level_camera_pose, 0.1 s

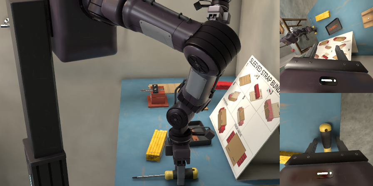R 107 693 954, 0 100 0, 1 0 -100, 62. L 263 380 1334, -22 81 -54, 44 58 69, 62. Base. Camera 707, -1 40 92, 100 2 0
R527673488500600500501500400062 L566595583478581446544558569062 B500500500

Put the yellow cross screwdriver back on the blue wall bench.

R527671488500600500501500400062 L566595583478581445544558569062
